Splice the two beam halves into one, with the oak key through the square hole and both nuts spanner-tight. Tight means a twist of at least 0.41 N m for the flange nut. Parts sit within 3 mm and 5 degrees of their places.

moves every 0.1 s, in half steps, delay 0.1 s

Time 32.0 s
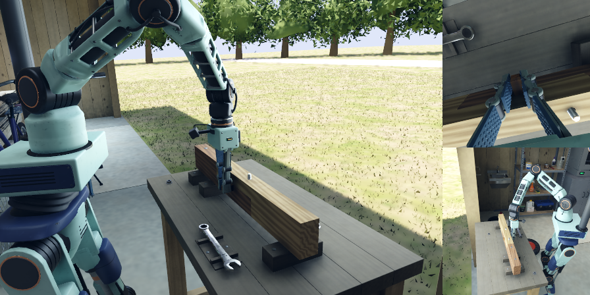C517 R497602481500600500461500592018e468478417

R513500505
R508500503
hold
hold
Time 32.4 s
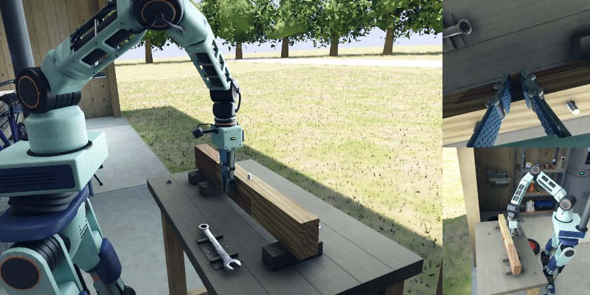C517 R499602482500600500461500592018e469479418

R500500500500500500524
hold
hold
hold
hold
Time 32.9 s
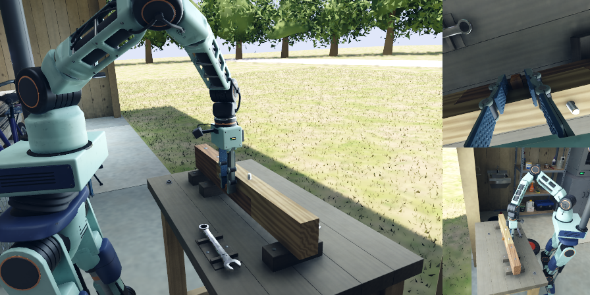C517 R499602482500600500461500592041e469479418

hold
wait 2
R492478497502502501500
R483458494503506503500
R475464493513528507500
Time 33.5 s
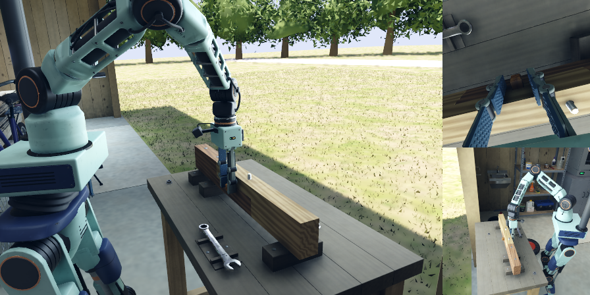C517 R499600482500600500462500592042e468478417

R473482499521552512500
R473498503526564516500
R475510504528566518500
R475516504527568520500
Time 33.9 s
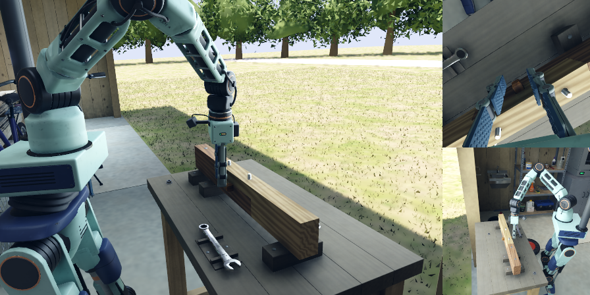C517 R493595481495599514494485599042e462475408

R475516504526570522500
R477514505524568521500
R477514505522568521500
R478514503520568522500
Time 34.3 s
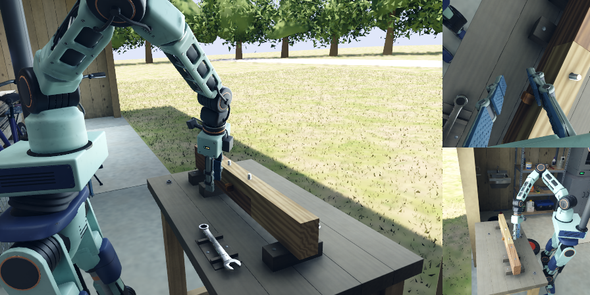C517 R488598482494593537547470583042e456478398

R478514503519568524500
R477514505517568525500
R477514505516568527500
R478514503514568526500
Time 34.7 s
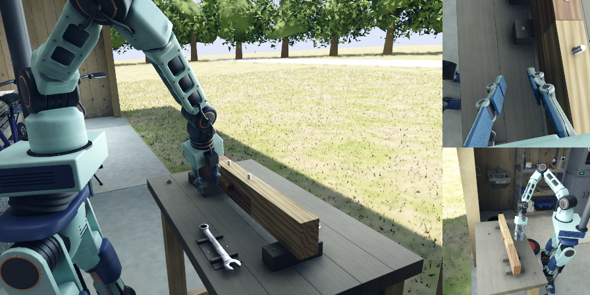C517 R483601483501586551586473543042e453477395

R478516501514568526500
R480514502511560523500
R483512500508550520500
R487510502505538517500
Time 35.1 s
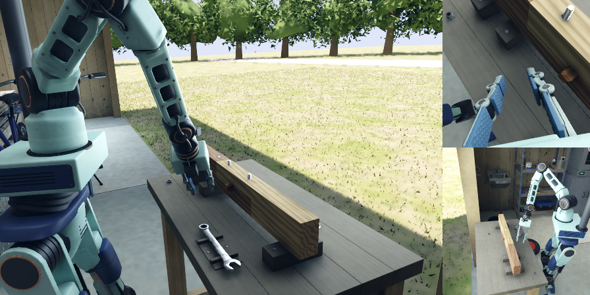C517 R478605484512582557599489494042e453474398

R491506501504528512500
R493504502504518508500
R496502501502510505500
hold
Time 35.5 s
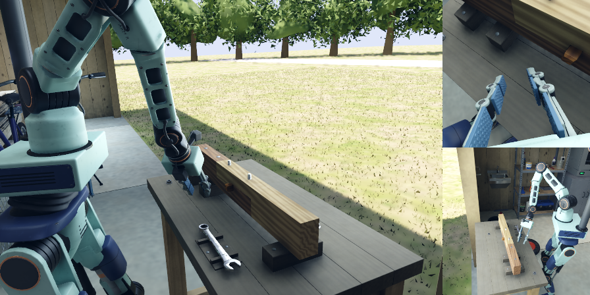C517 R476606484518581556596500470042e455474400

hold
hold
B499502504
B498506515
B495513531
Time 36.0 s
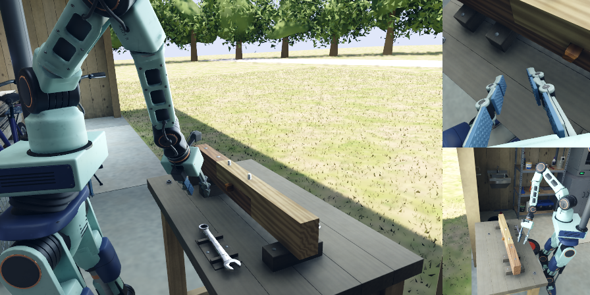C517 R475606485517581556595501469042e455475400

B492520546
B490525558
R497500501 B489527565
B488528568
